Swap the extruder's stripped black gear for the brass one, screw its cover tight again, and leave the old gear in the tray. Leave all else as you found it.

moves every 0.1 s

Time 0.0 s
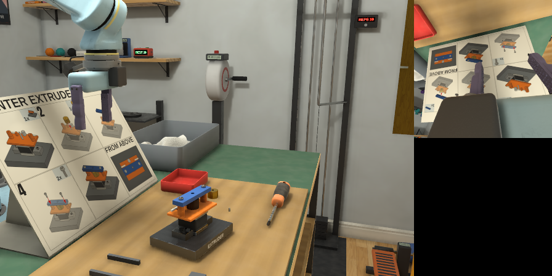C513 R449533436500600500467500406072e376456460

hold
R500498500
R500492500e500492500
R500485500e500484500
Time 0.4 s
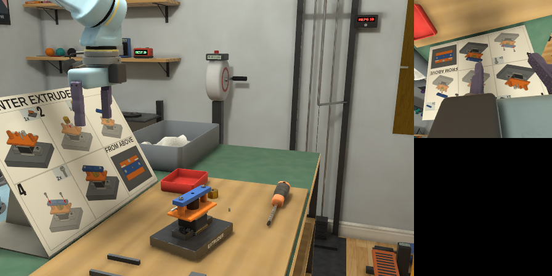C513 R449531436500600500467500406072e376455460

R500479500e500479500
R500475500e499479500
R500475500e499479501
R500479500e500480500
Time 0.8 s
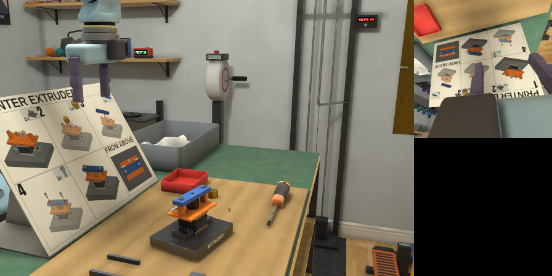C513 R449520436500600500467500406072e375446461

R500480500e500480500
R500480500e500480500
R500480500e500480500
R500481500e500480500
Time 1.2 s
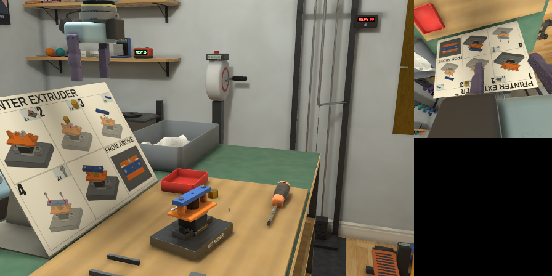C513 R449511436500600500467500406072e375437461

R500482500e500480500
R500481500e500480500
R500483500e501480500
R500489500e502484499
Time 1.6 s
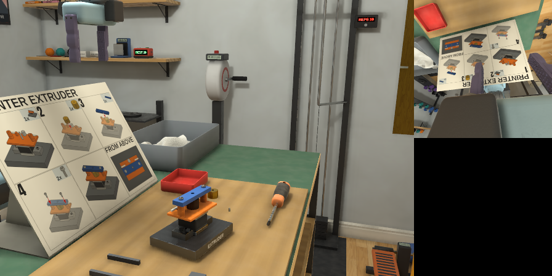C513 R449504436500600500467500406072e375428461

hold
hold
hold
hold
hold
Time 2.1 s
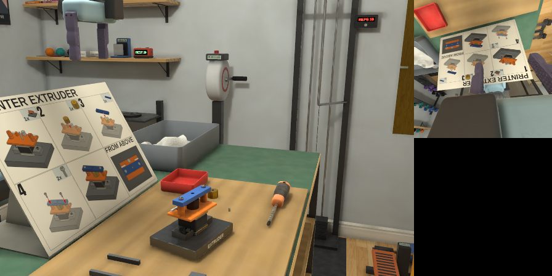C513 R449503436500600500467500406072e376426460

B500501500
B500506500
B500516500
B500526500
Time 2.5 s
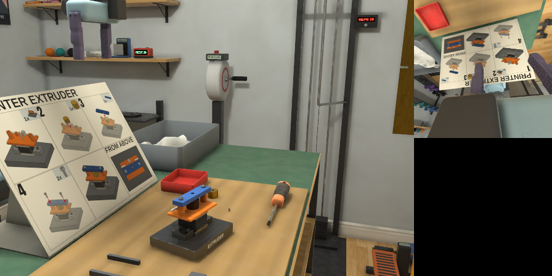C513 R451503440500600500467500406072e377426463

B500536500
B500543500
B500550500
B500555500
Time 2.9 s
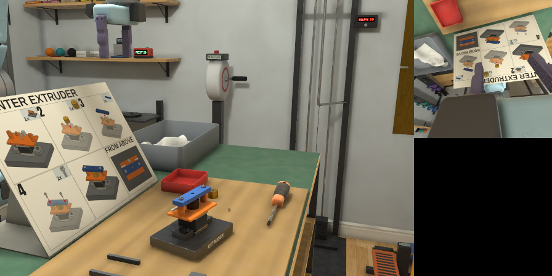C513 R457503459500600500467500406072e383426480

B500561500
B500563500
B500564500
B500564500
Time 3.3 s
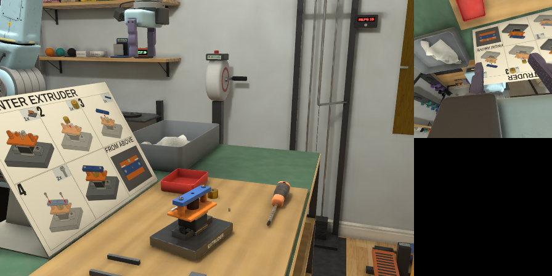C513 R467503486500600500467500406072e392426507

B500562500
B500560500
B500556500
B500551500
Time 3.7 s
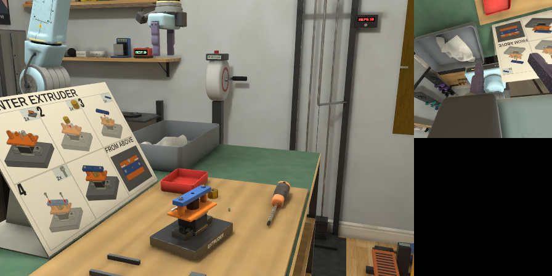C513 R476503511500600500467500406072e401426532

B500543500
B500535500
B500525500
B500517500
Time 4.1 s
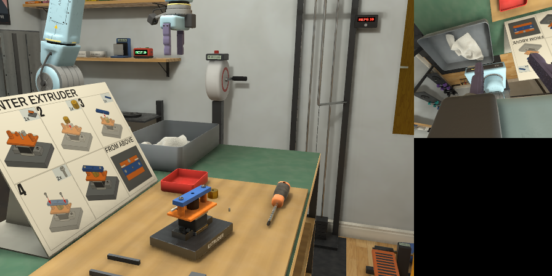C513 R480503524500600500467500406072e406426547

hold
hold
hold
hold
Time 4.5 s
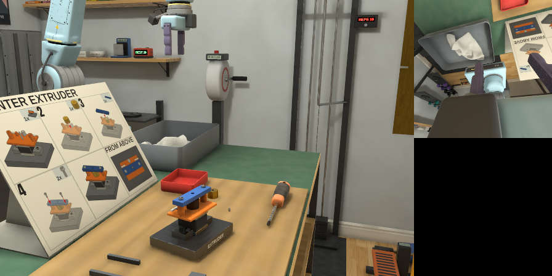C513 R480503524500600500467500406072e407426549

hold
hold
R505506495499496500500
R512514490498491500496
